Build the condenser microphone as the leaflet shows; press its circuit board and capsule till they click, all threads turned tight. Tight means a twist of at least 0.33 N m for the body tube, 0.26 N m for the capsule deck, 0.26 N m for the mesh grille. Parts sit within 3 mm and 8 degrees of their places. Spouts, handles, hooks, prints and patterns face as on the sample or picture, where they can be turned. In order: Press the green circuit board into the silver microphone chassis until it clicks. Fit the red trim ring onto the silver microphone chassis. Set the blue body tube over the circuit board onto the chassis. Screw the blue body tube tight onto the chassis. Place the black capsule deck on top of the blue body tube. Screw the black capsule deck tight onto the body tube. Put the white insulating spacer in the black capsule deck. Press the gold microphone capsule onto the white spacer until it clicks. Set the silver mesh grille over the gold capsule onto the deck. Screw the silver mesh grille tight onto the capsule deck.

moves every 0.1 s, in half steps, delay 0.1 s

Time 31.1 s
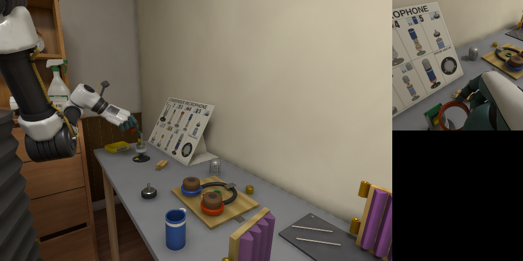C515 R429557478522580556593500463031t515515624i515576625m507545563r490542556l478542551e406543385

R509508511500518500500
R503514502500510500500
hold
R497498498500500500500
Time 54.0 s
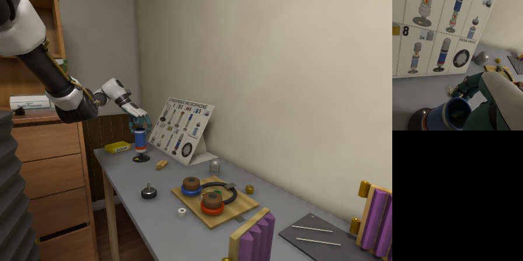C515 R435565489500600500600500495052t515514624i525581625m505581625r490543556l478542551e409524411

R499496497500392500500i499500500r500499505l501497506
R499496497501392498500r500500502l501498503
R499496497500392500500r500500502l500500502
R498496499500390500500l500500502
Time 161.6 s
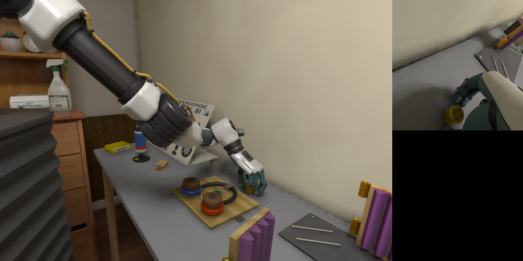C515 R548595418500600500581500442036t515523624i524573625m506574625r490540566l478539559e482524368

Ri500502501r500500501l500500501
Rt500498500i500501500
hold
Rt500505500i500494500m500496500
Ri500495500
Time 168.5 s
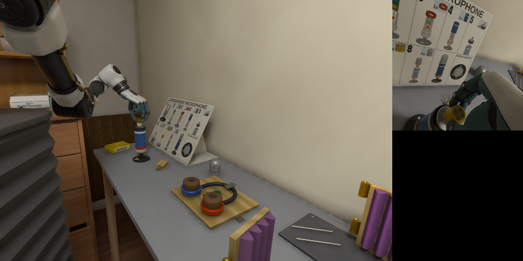C515 R435551489501600502600499499018t514530624i525562625m506564624r490543556l478542551e408521411

hold
hold
hold
R499498497
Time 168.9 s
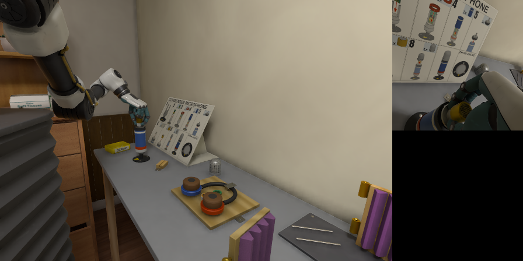C515 R435555489500600500600500499013t514532623i525559624m506562623r490543556l478542551e408522410

R499496497
R501494498
R501492498
hold
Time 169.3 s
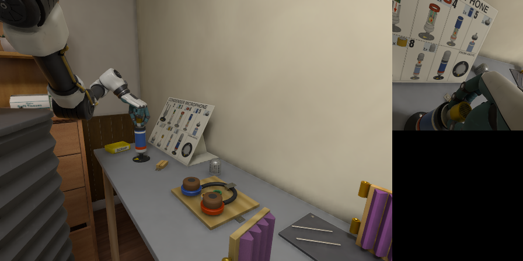C515 R435555489500600500600500499013t514532623i525559624m506562623r490543556l478542551e408522410

R499492497t504528489i497488496m500489496
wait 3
R501494498t502514496i498494498m500494498
Rt500500499i500499500m500499500
R501496498t500498500i500502500m500502500
R499492497t500497500i500504500m500504500
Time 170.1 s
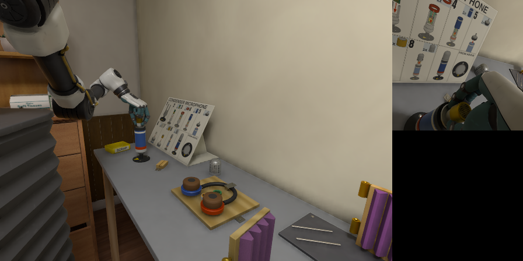C515 R435554489500600500600500499016t514530624i525560625m506562624r490543556l478542551e408522410

R499474497t501491500i501512500m500512500r500499502l500499501
R499452497t501477500i500524500m500523501r500497503l501498505
R502436497t502476500m500518501r500498506l500499503
R510436492500498500500t501487500i499513500r500499504l501498506
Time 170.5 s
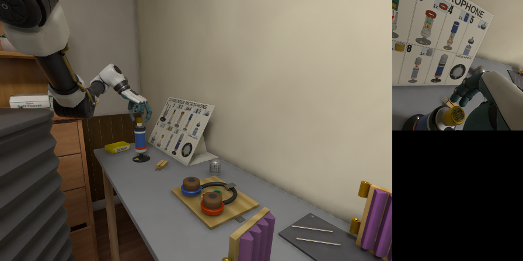C515 R436549489500600500600500499049t514515624i525577625m506580625r490541558l478540554e408521411

R538452482500494500500t500498500i499504500
R567476468500492500500t500503500r500500502
R593500459500488500500r500500502l500500502
R602512455500484500500r500500502
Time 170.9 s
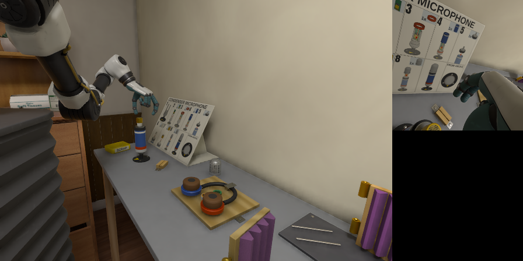C515 R443541486500600500600500502063t515507624i524585625m506585625r490540562l479539558e413523411

R604522456500482500500r500500502
R602528455500482500500r500500502
R599532456498480499500r500500502
R599534456498478499500
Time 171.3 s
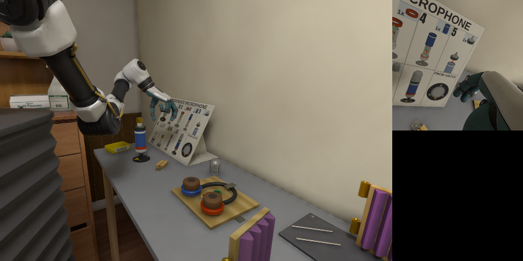C515 R467547476500600501599500516062t515508624i524585625m506585625r490540565l478539559e430532401

R601538457500476500500
R601540457501478498500
R599540456501478498500
R595540458500480500500
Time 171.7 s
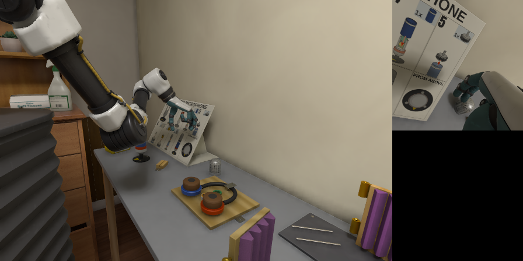C515 R485554469500600500595500530062t515508624i524585625m506585625r490540566l479539559e452536387

R595544458500480500500
R594546460500482500500
R592546460500486500500
R584544465501488498500
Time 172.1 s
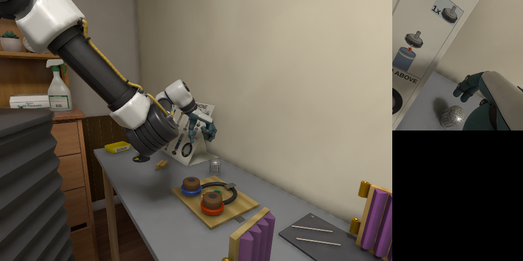C515 R505564460500600500590500543062t515508624i524585625m506585625r490540566l479539559e474530370

R564540473501492498500
R544532481501494498500
R521516490
R505504496500500500500
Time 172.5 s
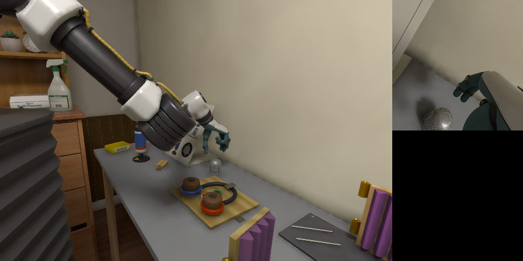C515 R520574454500600500587500549062t515508624i524585625m506585625r490540566l479539559e483524362

hold
hold
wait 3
R497498501
hold
